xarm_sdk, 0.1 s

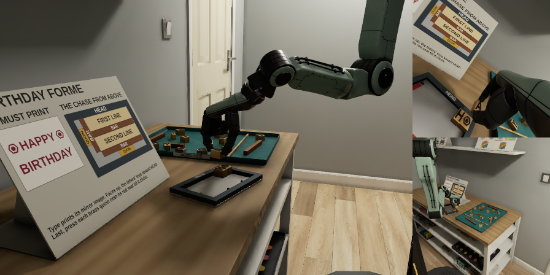R 421 355 76, 12 0 -99, 99 4 12, 13, tips 19 34 149, 20 78 150, 9 54 76, -14 51 68. Base. Camera -54 1205 349, 50 -83 -24, -86 -51 0
arm.set_servo_cartesian([420.9, 354.9, 75.6, 173.1, 0.2, 92.5])
arm.set_gripper_position(95)
arm.move_thumb(19.4, 33.9, 148.6)
arm.move_index(20.5, 77.9, 149.8)
arm.move_middle(8.5, 53.8, 76.2)
arm.move_ring(-13.5, 51.3, 67.6)
base.move(0.0, 0.0, 0.0)

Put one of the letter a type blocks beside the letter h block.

arm.set_servo_cartesian([403.7, 393.9, 69.8, 172.2, 0.0, 86.5])
arm.set_gripper_position(0)
arm.move_thumb(19.8, 44.8, 145.5)
arm.move_index(21.5, 67.2, 147.1)
arm.move_middle(8.5, 53.3, 76.4)
arm.move_ring(-13.5, 50.5, 68.1)
